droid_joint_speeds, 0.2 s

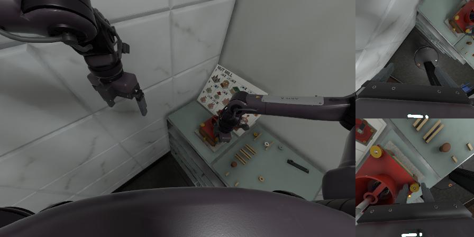R joints 90 52 -117 107 -64 -9 -122, 418 -239 121, 0 0 -100, -100 7 0, 34. L joints 150 35 -124 120 -71 43 148, 394 148 440, 0 0 -100, -34 -94 0, 110. Torso joints 884. Base. Camera 128 -4 744, 57 -2 -82, -4 -100 0

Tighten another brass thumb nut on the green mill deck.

[0.20, -0.07, -0.27, 0.02, 0.15, 0.08, -2.01, 0.69, 0.00, 0.00, 0.00, 0.00, 0.00, 0.00, 0.00, 0.00, -0.001, 0.000, 0.000, 0.00]
